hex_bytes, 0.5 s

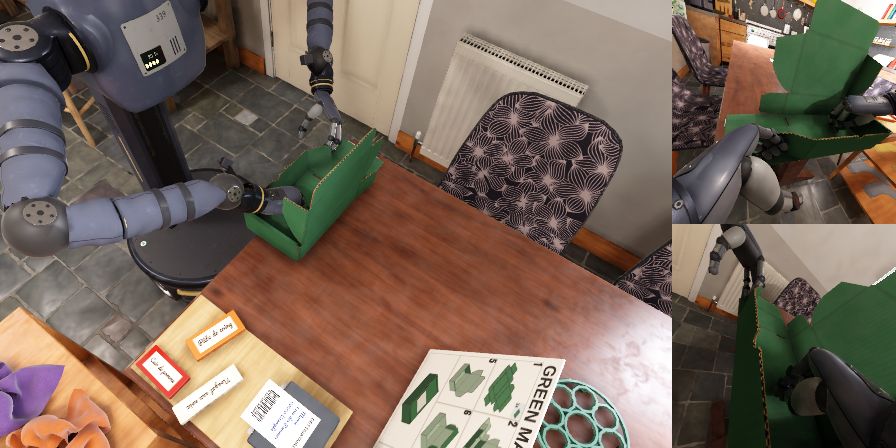R -52 847 564, 21 98 2, 89 -20 41, 0, tips 13 48 122, 21 44 123, 5 51 125, -12 50 121, -27 53 110. L -11 821 789, -46 64 -61, -81 -2 59, 61, tips 15 -8 124, 21 -85 125, 4 -85 125, -13 -86 121, -27 -88 109. Base. Camera 1612, 5 84 54, 100 -6 0

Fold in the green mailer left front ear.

800800800800800800FFF8008008008008008008008008008008008008008008009DC67C9D68219AB8405327FF7F38007FF7FB8017FF80A8007FF809800801801801800800800
